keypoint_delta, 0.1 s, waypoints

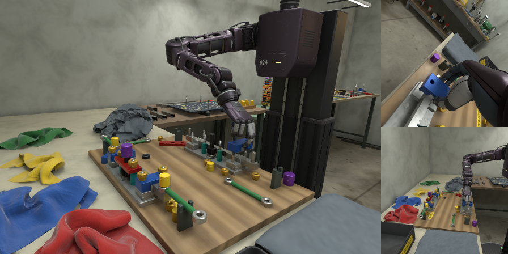R 152 211 664, -2 100 -1, 59 0 -81, 29, tips 13 18 104, 20 60 105, 5 60 105, -8 36 47, -18 35 43. Base. Camera 319, 1 25 97, 100 -3 0

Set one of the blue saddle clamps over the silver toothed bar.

R499515499510501490493500512t502522494i499488497m500489497r500499501l500500500 B500500500
